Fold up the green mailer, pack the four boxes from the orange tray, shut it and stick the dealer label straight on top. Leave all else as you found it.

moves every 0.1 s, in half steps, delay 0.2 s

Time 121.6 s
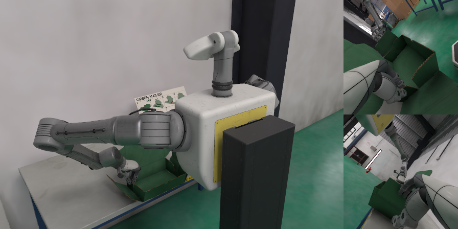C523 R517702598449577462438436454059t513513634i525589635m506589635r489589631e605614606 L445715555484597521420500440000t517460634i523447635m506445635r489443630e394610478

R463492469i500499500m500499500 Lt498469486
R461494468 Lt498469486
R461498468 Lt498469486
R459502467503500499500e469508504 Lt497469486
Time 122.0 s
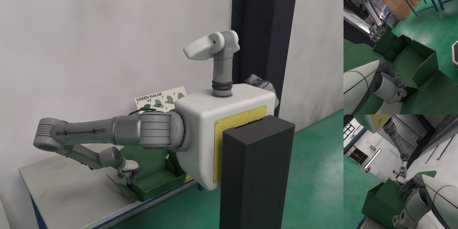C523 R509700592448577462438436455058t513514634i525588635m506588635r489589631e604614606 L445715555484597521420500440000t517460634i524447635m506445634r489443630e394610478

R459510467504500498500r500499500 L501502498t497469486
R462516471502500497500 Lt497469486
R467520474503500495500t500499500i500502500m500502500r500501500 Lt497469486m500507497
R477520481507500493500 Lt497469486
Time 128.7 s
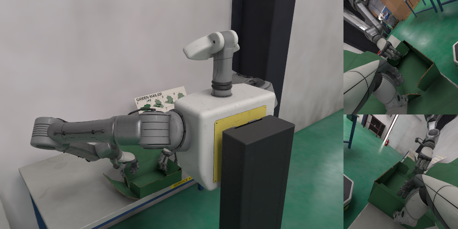C523 R492717588488599492420486442043t514523633i525581635m507583635r489579631e574606609 L441705559485597521419500441035t514475634i525424635m507424635r489423631e393608475

Rt497502500 L522474488494502484500t499505500i500496500m500496500r500495500
Rt497502499 L528476489494502484500t500502500i500498500m500498500r500498500
Rt497503499i499498500 L533478493494502484500t499505500i500495500m500495500r500495500
Rt497503499 L535480494493502481500t500502500i500498500m500498500r500498500
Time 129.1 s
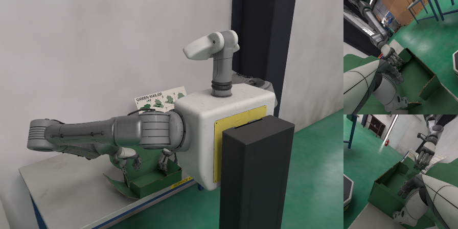C523 R492717588488599492420486442043t514523634i525581635m507583635r489579631e574606609 L446699557494598518418506442043t514479634i525420635m507420635r489419631e392607471

Rt497502500 L536484492493502481500t499505500i500495500m500495500r500495500
Rt497502500 L535486494494502484500t500502500i500498500m500499500r500498500
Rt497502500 L537492495494502484500t499505500i500495500m500495500r500495500
Rt497503499 L537494497495502485500t500502500i500499500m500499500r500499500
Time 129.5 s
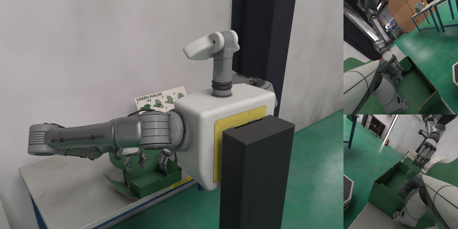C523 R492717588488599492420486442043t514523634i525581635m507583635r489579631e574606609 L453695555507599513419513443051t513483634i525416635m507415635r489415631e392610469

Rt497503499 L538498500500502488500t499505500i500496500m500495500r500496500
Rt497502499 L540500504504500490500t500502500i500499500m500498500r500499500
Rt497502500 L545502507504500493500t499504500i500495500m499495500r500495500
Rt497502500 L548504509506500494500t500501500i500498500m499499500r500498500
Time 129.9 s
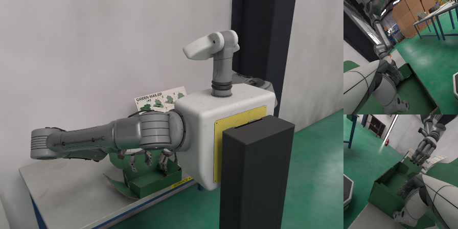C523 R492717588488599492420486442043t514523633i525581635m507583635r489579631e574606609 L461694555516598511419519444059t512487634i525412635m507412635r488411631e393614469

Rt497502500 L552502514506500494500t499504500i500495500m500496500r500495500
Rt497503499 L554504515504500493500t500502500i500498500m500498500r500498500
Rt497502499 L554504520504500493500t499505500i500495500m500495500r500495500
Rt497502499 L554506520504500493500t500502500i500498500m500498500r500498500
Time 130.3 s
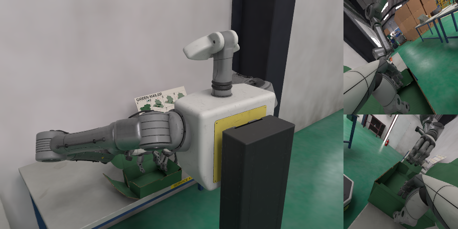C523 R492717588488599492420486442043t514523634i525581635m507583635r489579631e574606609 L471695557520597514421525445065t512490634i525408635m506408635r488407631e395619473

Rt497502500 L551508520506500494500t499505500i500495500m500495500r500496500
Rt497502500 L548510521507500493500t500502500i500498500m500498500r500498500
Rt497502500 L545510522507500493500t499505499i500495500m500495500r500495500
Rt497502499 L541514521t499507499i500493500m500493500r500493500
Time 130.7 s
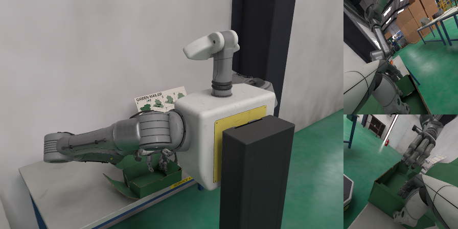C523 R492717588488599492420486442043t514523634i525581635m507583635r489579631e574606609 L481697562525595517422530446074t511494634i525404635m506404635r488403631e398624479

Rt497502499 L538518522502498497500t499509500i500492500m500491500r500491500
Rt497502499 L535528520i500494500m500494500
Rt497502500r501499500 L533538519
Rt497502500 L525536516
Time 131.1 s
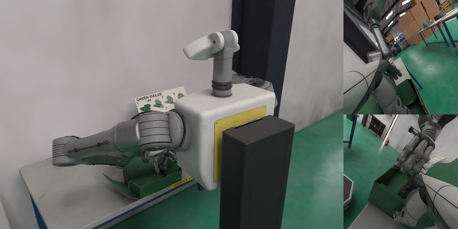C523 R492717588488599492420486442043t514523633i525581635m507583635r489579631e574606609 L490700567528594519423534446090t510502634i525396635m506395635r488395631e402631484

Rt497502500 L514520509
Rt497502500 L503504502502500501500
Rt497502499
Rt497502499i500497500
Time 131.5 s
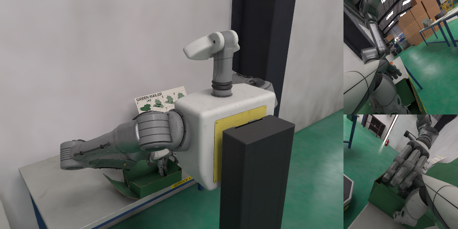C523 R492717588488599492420486442043t514523634i525581635m507583635r490579631e574606609 L493706570528594520423534446094t510504634i525394635m506394635r488393631e407637488

Rt497502499
Rt497502500
Rt497502500
Rt497502500
Rt497502500
Rt497502499
Rt497502499
Rt497502499 L499500497
R501502498500502500500t497502500 L499508497
R501500498499502502500t497502500 L498518496
R504500498t497502500 L498522496
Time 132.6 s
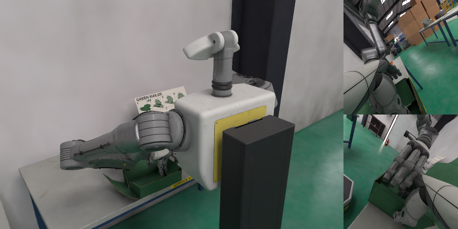C523 R492717588488599492420486442043t514523633i525581635m507583635r490579631e574606609 L493706569528594520423534446094t510504634i525394635m506394635r488393631e407637488

R504498498499502502500t498504499i500496500m500498500 L498518496
R502498497498502503500t499502500i500498500m500499500 L498516496
R502498497498502503500t500499500i500501500m500501500r500501500 L496516495
Ri500501500r500501500 L496518495
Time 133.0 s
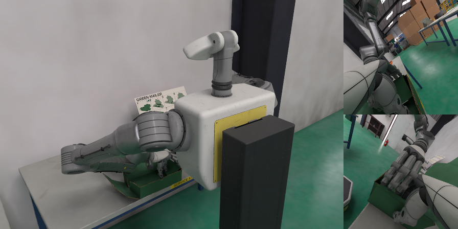C523 R492717588487599491419485443043t514523634i525581635m507583635r490579632e575606609 L493710569528594520423534446094t510504634i525394635m506394635r488393631e408641486

Rm500501500 L496520495i500503501
Rt500501500m500499500r500499500 L496520495m500505502r500501501
Ri500499500m500498500r500499500 L496520495i500506501
Rm500498500 Li500508502m500509503
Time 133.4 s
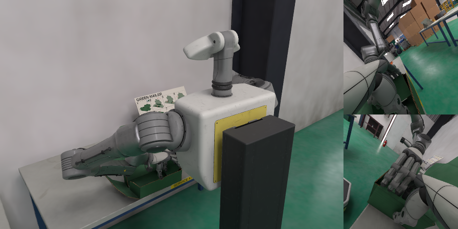C523 R492717587486599490419483444045t514521634i525582635m507583635r490580632e577607609 L492711569529593521424536447098t510504634i525390635m506389634r489393631e408644483

Li499509502m500510503
L499518497i499509502m500512503
Rt500502500m500499500 Li499509502m500514503
L499516497m500515503
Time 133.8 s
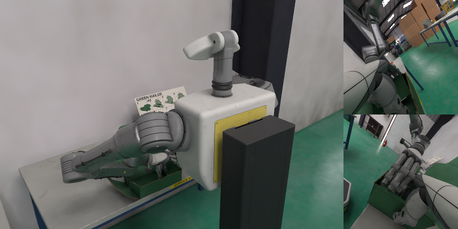C523 R492717587486599490419483444044t514521634i525581635m507582635r490579632e576607609 L491712568530593522424538447099t510504634i525391635m507387634r489394632e409646481

Rt500502500 L503506499i500510501m500516502
Rt501503499i500498500m500498500 L504494500m500517502r500500499
L508488503i500508501m500517502
Ri500498499 L508486503i500504501m500514501
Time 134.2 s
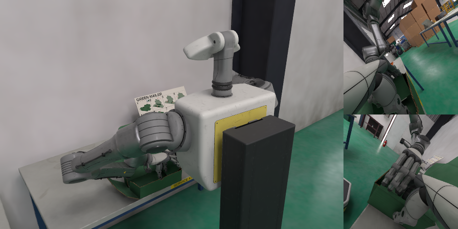C523 R492717587486599490419483444044t514522634i525582635m507582635r490579632e576607609 L492711568531593522424538447096t510504634i525394636m507389635r489394632e409646481

L508488503i500498500m500511500
R502500497501500498500i500497499m500497499r500499500 L508492503i500494499
L504500500i500494499m499504499
R501500498m500497499 L501510498m499500499
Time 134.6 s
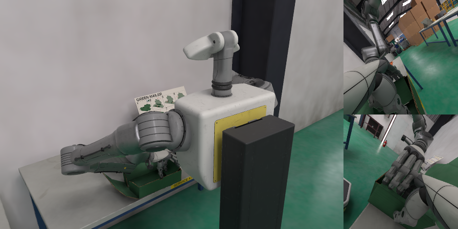C523 R492717587486598490419483444042t514524633i525582635m507582635r490579632e577607609 L493709569529594520423535446087t510504634i525401636m507401637r489394631e407640486

Rt500501500 L498514496i500498500m499496499
Rt500498501i500498501r499503500 L498520496m500496500
R501500498501500498500 L498522496m500496500
R503502499m499499501 L498524496m500497501
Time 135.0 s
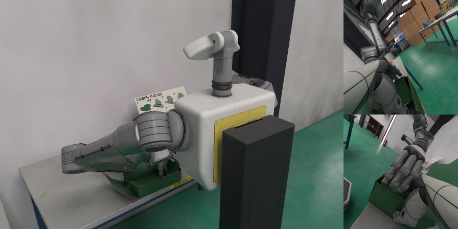C523 R492717587487599490419483444041t514523633i525580635m507580635r490578632e576607609 L493709569529594520423535446090t510504634i525395636m506401635r489394631e408641486

Ri499500500 L498526496
Rm500501501 L496530495r500500501
Rt500501500 L496530495
L496530495i500505501m499510503
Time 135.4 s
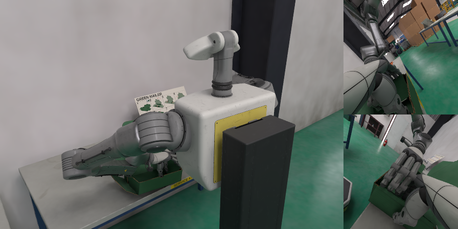C523 R493717587487599491419484444043t514520634i525579636m506579635r489581632e576607609 L493711569530593522424537447097t510504634i525391635m507390634r489393631e409645483

L496528495m499513504
Rt501503500i500501500 Li500509502m499517505r499500500
Li500512502m499520504r499500500
Rt501504499i501501500 Li500513503m499523504
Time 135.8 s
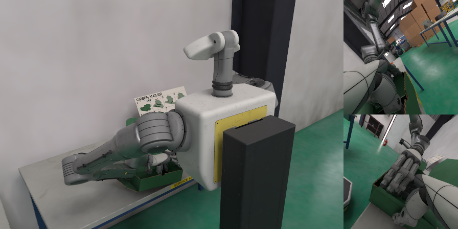C523 R493717587487599491419484444045t513519634i524580635m507580635r489581632e576607609 L492713569531592523424539447103t510504634i525387634m507383633r489393632e410648480

Rm500501500 Li499508501m499527503
Rt501505499 L501522498i500498500m499529503
R498500499 L504520500i500495499m499532503e501484532
Rt501505500m500499500 L508516503m499534502
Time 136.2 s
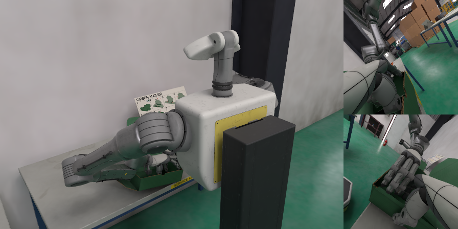C523 R493717587487599491419484444046t513519634i525581635m507581635r489581632e576607609 L492713569531592523424539448097t510504634i525400636m507381633r488393632e410649480

Ri500498500r500497500 L510510504i500495499m498535502r500500499
Rt501509499i499496499m500497499r500494500 L508504503i500495499m498536501
Rt501512498i499494499 L504500500i500494499m499534500
Rt501510498 L500494500i500493499m499532499
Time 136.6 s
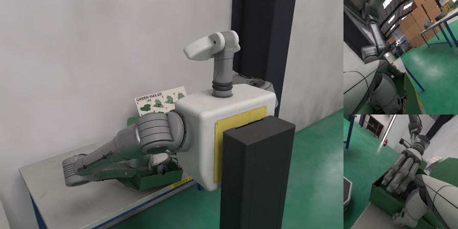C523 R493717587487599491419484444046t513519634i525581635m507581635r489581632e576607609 L493712569531592523424539448095t510504634i525398636m507387635r488394632e410649481

Rt500508499m500497500 L497488498493500507500i501491499m499529498
Rt499502500i500497500r500498499 L494482494i501500500m499517499
Rt499499500i500498500m500499500 L486470489i500503501m500512499
Rt498498500 L481456481m501490501
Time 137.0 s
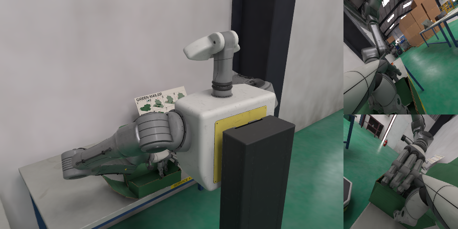C523 R492717587487599491419484443037t515526633i525579635m507579635r489577632e575607609 L494709570530593522424537447089t510504634i525391635m506407636r488393631e408643484

Rt498498500i500499500 L470452469m501481502
Rt498499500 L467456462i500501500m501480501
Rm500501500r500501500 L477472473m500485499
Ri501500500
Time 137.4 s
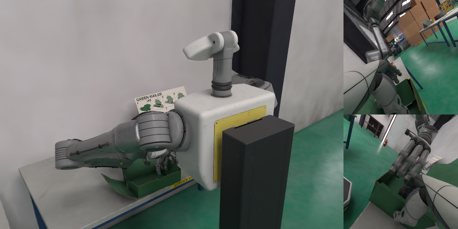C523 R492717587487599491419484444039t514524633i525578635m507578635r489575631e576607609 L489702566528594520423534446086t510504634i525394636m506409636r488393631e403633483

Rt500499500
hold
hold
Rt500498500i499502500m500501500r500505500
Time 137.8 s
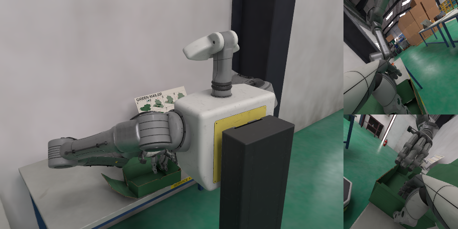C523 R492717587487599491419484444040t514523634i525579635m507579635r489576631e576607609 L486698563528594520423534446093t510504634i525395636m506395635r488393631e400630480

Lt501495501i500496499m500499500
Lt504474504i501487496m500487500r500495500
Lt510440498i503466483m500468494r498481496
Rt500500501m500500501 Lt516415481i503457473m499456486r496470490
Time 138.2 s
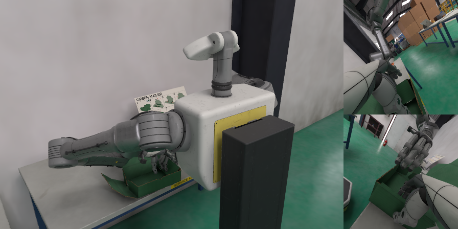C523 R492717587487599491419484444043t514521634i525581635m507580635r489580631e576607609 L486698563528594520423534446093t510503634i525394636m506394635r488393631e400630480

Lt517417464i503468477m499456477r494461479
Lt512446468m499477486r495474484
Lt505480485m499489491r497486489
Lt501496496i498502502r498493493
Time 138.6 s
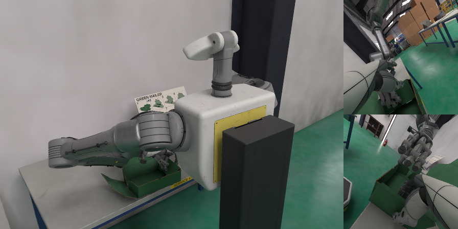C523 R492717587487599491419484444044t514521634i524581635m507581635r489581631e576607609 L486698563528594520423534446055t524422623i528351612m505349623r485363621e400630480

Ri500499501 Lt499507501i492526520m499524515r500507506
Lt497522496i489561530m499581516r502556520
Rm499500500 Lt494542487i492587523m501609479r506600497
Ri501499500 Lt494547482i497570508m503583453r507595456
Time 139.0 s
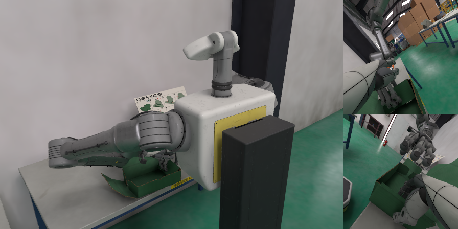C523 R492717587487599491419484444044t514521634i524581635m507581636r489581631e576607609 L486698563528594520423534446036t529401606i526354614m504343618r481348609e400630480

Lt496532487i501547497m502536455r507553444
Lt499511490i502520496m501506482
Ri500499499 Lt500505497i500507498m500502492
Li500503499m500501494r500500496
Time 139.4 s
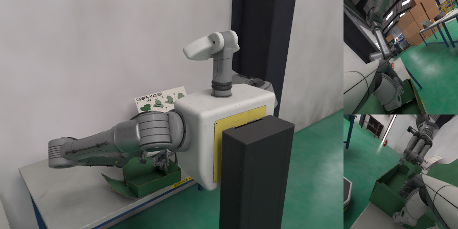C523 R492717587487599491419484444044t514521634i525581636m506581636r489581631e576607609 L486698563528594520423534446000t523447590i518441636m506451589r489456583e400630480

R501500498500502500500m501500499 L519498512500502504500m500500495
L543496532499504509500
R502500501500504500500m501500500 L560496547499504513500
R501500503502504501500 L559496545498504515500
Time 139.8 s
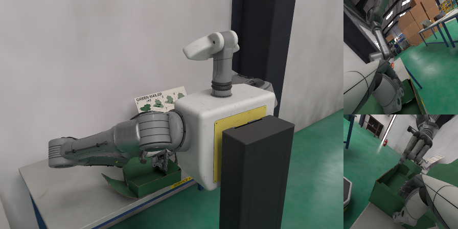C523 R492717587487599491419484444044t514521634i525581635m506581635r489581631e576607609 L487698564527594519422533447000t523452587i519449634m506453581r489457572e401629482

R499500502502506501500 L551500535498504515500
R498498499i499499500 L541504526498504511500
R498498499500504500500 L528514515498502506500
Rm499499500 L517524506
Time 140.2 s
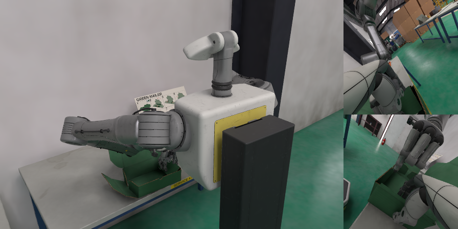C523 R492717588487599491417484446044t514521634i525581635m507581635r489581631e578608609 L498699573519597517418525449000t522452587i519449634m506453580r489457571e408617504

L508526503
L503520499
L501510498
hold
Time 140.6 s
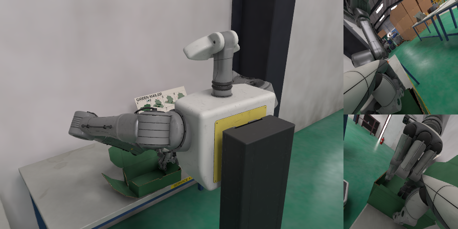C523 R492717588486599491416484448044t514521635i524580635m506581635r489581631e578609609 L502703575517597516417523449000t522452587i519449634m506453580r489457571e413618510

hold
Rt500500499
Ri500500501
Ri501500501
R500500496
Rm501499500
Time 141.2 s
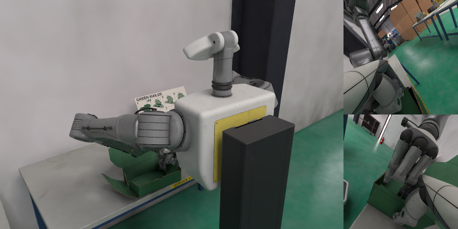C523 R492717588486599492416484448044t514520634i524581636m506581635r489581631e578609609 L502704575517597516417523449000t522452587i519449634m506453580r489457571e413619510

hold
R499498497i500499499
hold
Rt500501500 L503498499
Rt500501501 L507494504498498503500
Rt500502501i499500500 L509490508496498507500
L509494508
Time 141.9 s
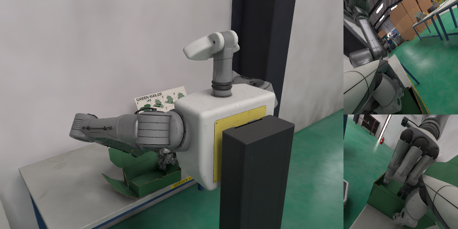C523 R492717588486599492416484448044t514520634i525580635m507580635r489581631e578609609 L502705576517597516417523449000t522452587i519449634m506453580r489457571e413619510

L508504503
Rm499500499
L499500497
hold
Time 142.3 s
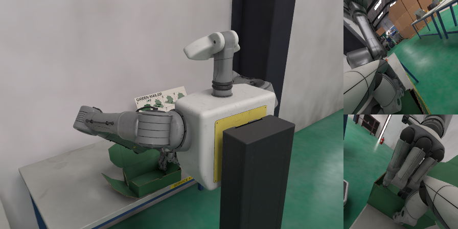C523 R492717588486599492416484448044t514521635i524581635m507581636r489581631e578609609 L504704577514598514417519448000t522452587i519449634m506453580r489457571e416614515

Rm500499500
Rt500502499 L501500498
L499502497
Ri501499500 L499506497
Rt500502499 L499506497
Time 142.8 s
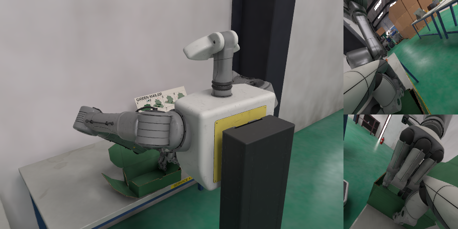C523 R492717588486599492416484448045t514520635i524581635m506581635r489581631e578609609 L504705577514598514417519448000t522452587i519449634m506453580r489457571e416615515

L501508498
Rt500503500i500499500 L500510496i500499501
L500512496
hold
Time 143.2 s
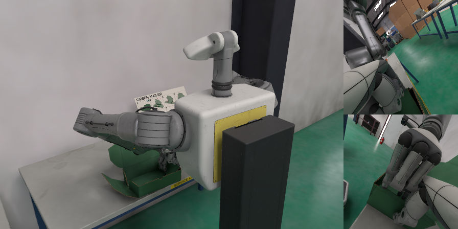C523 R492717588486599492416484448044t514520634i525581635m506581635r489581631e578609609 L504706577514598515417519448000t522452587i519450634m506453580r489457571e416616515

Rm500499501
hold
Lr500499500
hold
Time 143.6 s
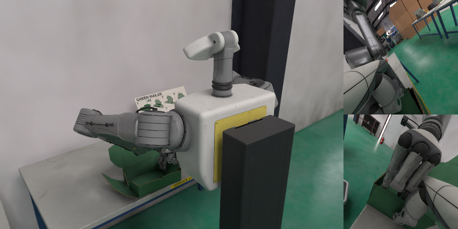C523 R492717588486599492416484448044t514520634i525581635m506581635r489581631e578609609 L504706577514598515417520448000t522453587i519451633m506453580r489457571e416616515

L499514494i499496501
Rt501503500i499499500 L499518494
L499520494
Ri499500500m501499499 L499522494i499495502
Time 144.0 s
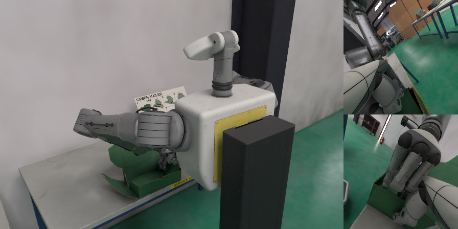C523 R492717588486599492416484448044t514521634i525580635m506580636r489581631e578609609 L504706577514598515417520448000t522453587i519452633m506453580r489456571e416617515

Ri501500500 L499524494i499496502
Rt501504499i501500500 L499524494499500502500i499494502
Li499492502r499501500
Li499494502
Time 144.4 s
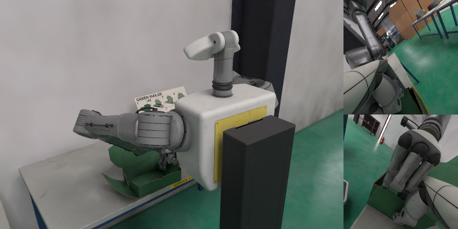C523 R492717588486599492416484448044t514520634i525581635m507580635r489581631e578609609 L504706577514598515417520448000t522453587i519451633m506453580r489456571e416617514

Ri500499500m499499500r500499500
R500500500501500498500t500507500i499496500m499498500r500496500 Li498492503
R501502503503498495500t501512498i499493499m499497499r500494500 Li499494502r501500500
R500504504504498493500t501520496i499489498m500494499 Li499493502
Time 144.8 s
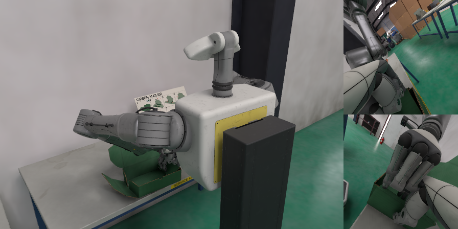C523 R492717588486599492416484448044t514521634i525580635m507580635r489581631e578609609 L504706577514598515417520448000t522452587i519451633m506453580r488457571e416617514

R500504504504498493500t502523494i499488497m500494498 Li498491503
R501502506503500495500t501521495r500497499
R500502507503500495500t501519496i499489498m500494499 Li498490503
R498502506t500517496
